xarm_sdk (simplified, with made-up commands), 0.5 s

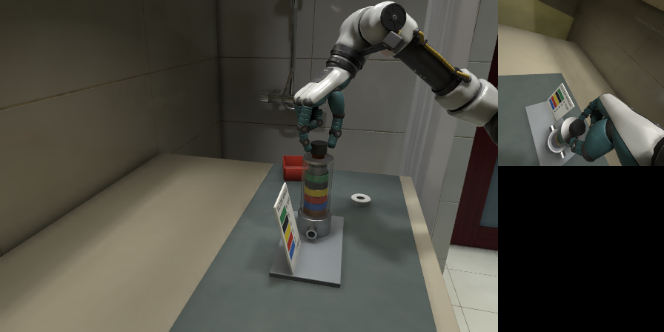R 576 -295 202, -5 11 -99, 94 35 0, 21, tips 15 22 124, 15 71 125, 7 45 64, -10 42 57, -22 41 51. Base. Camera 718 346 410, -2 -93 -37, -100 2 -1
arm.set_servo_cartesian([575.9, -295.5, 202.0, -179.8, -6.7, 110.7])
arm.set_gripper_position(187)
arm.move_thumb(15.4, 21.8, 123.8)
arm.move_index(14.8, 71.3, 125.5)
arm.move_middle(6.8, 44.5, 63.5)
arm.move_ring(-10.0, 41.9, 56.6)
arm.move_little(-21.7, 41.0, 51.5)
base.move(0.0, 0.0, 0.0)

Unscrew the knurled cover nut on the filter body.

arm.set_servo_cartesian([576.1, -294.1, 202.4, -179.6, -6.8, 48.3])
arm.set_gripper_position(206)
arm.move_thumb(15.4, 20.6, 124.8)
arm.move_index(14.8, 72.9, 125.8)
arm.move_middle(5.8, 43.8, 74.2)
arm.move_ring(-9.6, 40.2, 63.1)
arm.move_little(-21.1, 39.2, 57.3)
